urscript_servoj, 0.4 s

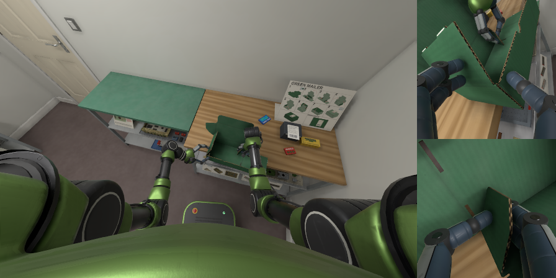R joints -2 7 85 -17 -106 -54, 507 -197 832, 18 26 -95, 57 76 32, 0, tips 0 -1 138, 12 13 150, -12 9 146. L joints 5 -3 83 50 -99 -49, 456 37 892, 35 -92 -20, -71 -12 -69, 53, tips 0 35 145, 12 -36 146, -12 -34 146. Torso joints 713. Base. Camera 95 6 1702, 50 3 -87, 7 -100 0
servoj([-0.0409, 0.1268, 1.4873, -0.2898, -1.8585, -0.9381]) # right
rq_move(255) # right
set_thumb([0.000, -0.001, 0.138]) # right
set_index([0.012, 0.013, 0.150]) # right
set_middle([-0.012, 0.009, 0.146]) # right
servoj([0.0797, -0.0494, 1.4561, 0.8763, -1.7247, -0.8472]) # left
rq_move(148) # left
set_thumb([0.000, 0.035, 0.145]) # left
set_index([0.012, -0.036, 0.146]) # left
set_middle([-0.012, -0.034, 0.146]) # left
set_torso([0.713])
set_base([0.000, 0.000, 0.0000])

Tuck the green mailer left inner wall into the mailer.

servoj([-0.0414, 0.1390, 1.4471, -0.2882, -1.8431, -0.9388]) # right
set_thumb([0.000, 0.013, 0.131]) # right
set_index([0.012, -0.017, 0.134]) # right
set_middle([-0.012, -0.013, 0.135]) # right
servoj([-0.1349, -0.0616, 1.6762, 0.5015, -1.7591, -0.5545]) # left
rq_move(168) # left
set_thumb([0.000, 0.030, 0.145]) # left
set_index([0.012, -0.031, 0.146]) # left
set_middle([-0.012, -0.031, 0.146]) # left
set_base([0.000, 0.000, -0.0001])
